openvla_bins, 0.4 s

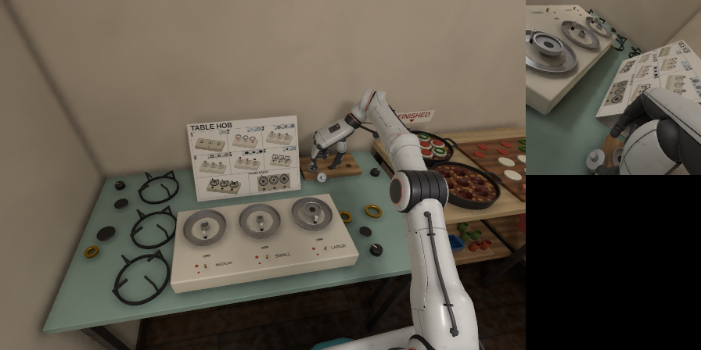R 251 -39 1045, 0 73 68, -99 8 -9, 33, tips 22 29 177, 21 104 178, 9 62 106, -14 57 94, -30 55 85. Base. Camera 762, 0 -74 -67

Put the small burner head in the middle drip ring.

128 136 135 127 121 122 60 128 128 128 128 128 128 128 128 128 128 128 128 128 128 128 128 128 128
